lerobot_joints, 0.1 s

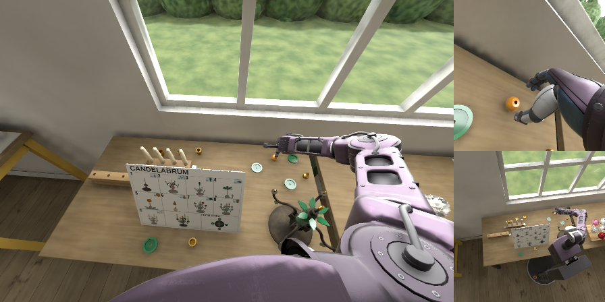R joints 62 51 -106 74 28 -41 98, 528 -350 91, -1 0 -100, 87 -50 -1, 56, tips 13 5 104, 20 73 105, 6 74 105, -8 34 55, -18 33 50. Torso joints 846. Base. Camera 122 -17 756, 56 -11 -82, -19 -98 0
{"j1.pos": 61.7, "j2.pos": 50.5, "j3.pos": -106.5, "j4.pos": 74.2, "j5.pos": 28.4, "j6.pos": -41.2, "j7.pos": 97.8, "grip.pos": 69, "thumb_x.pos": 12.7, "thumb_y.pos": 5.2, "thumb_z.pos": 104.4, "index_x.pos": 19.7, "index_y.pos": 73.3, "index_z.pos": 105.3, "middle_x.pos": 5.7, "middle_y.pos": 73.8, "middle_z.pos": 105.2, "ring_x.pos": -8.5, "ring_y.pos": 34.1, "ring_z.pos": 55.3, "little_x.pos": -17.7, "little_y.pos": 32.8, "little_z.pos": 49.6, "t1.pos": 846.0, "forward.pos": 0.0, "left.pos": 0.0, "turn_left.pos": 0.0}

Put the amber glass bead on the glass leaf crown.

{"j1.pos": 59.4, "j2.pos": 48.6, "j3.pos": -105.8, "j4.pos": 69.6, "j5.pos": 27.2, "j6.pos": -38.8, "j7.pos": 98.9, "grip.pos": 69, "thumb_x.pos": 12.8, "thumb_y.pos": 5.2, "thumb_z.pos": 104.4, "index_x.pos": 19.6, "index_y.pos": 73.4, "index_z.pos": 105.3, "middle_x.pos": 5.7, "middle_y.pos": 73.9, "middle_z.pos": 105.2, "ring_x.pos": -8.5, "ring_y.pos": 33.8, "ring_z.pos": 54.6, "little_x.pos": -18.2, "little_y.pos": 32.8, "little_z.pos": 49.5, "t1.pos": 846.2, "forward.pos": 0.0, "left.pos": 0.1, "turn_left.pos": 0.0}
